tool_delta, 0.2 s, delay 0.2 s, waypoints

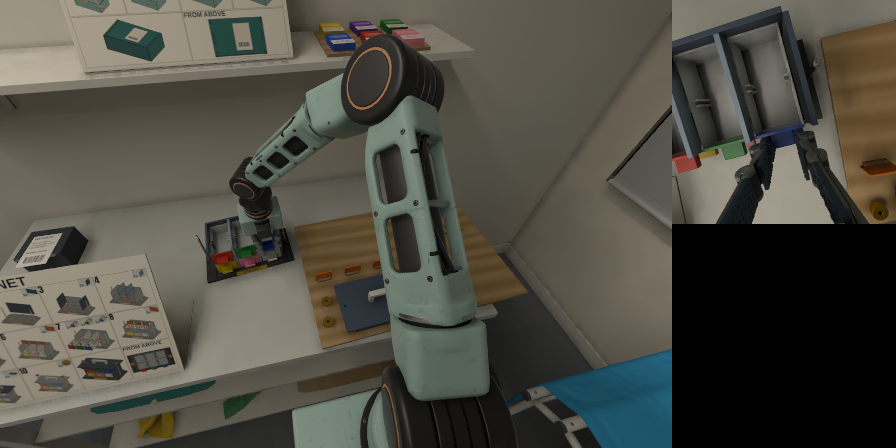R -190 645 506, -6 99 15, 95 1 32, 26. Base. Head -12 47. Camera 741, 0 73 68, 100 0 0

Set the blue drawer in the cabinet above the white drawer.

R501502499500500500474 B500500500
